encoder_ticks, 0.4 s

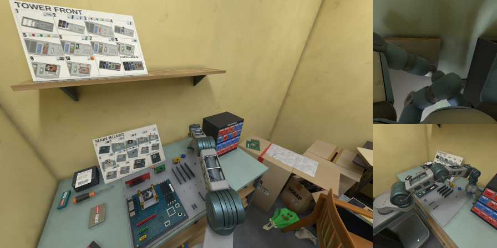R joints 49 -29 64 46 17 60 94, 685 -374 16, 9 -19 -98, -64 -76 9, 9, tips 0 -22 128, 124 0 138, 0 6 132, 24 0 98. Torso joints 590. Base. Camera 19 118 739, 76 -44 -48, -50 -87 0
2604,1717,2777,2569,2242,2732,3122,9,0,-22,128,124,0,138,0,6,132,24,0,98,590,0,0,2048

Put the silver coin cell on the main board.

2612,1701,2734,2597,2253,2747,3117,0,0,-21,127,124,0,138,0,1,130,23,0,99,590,0,0,2048
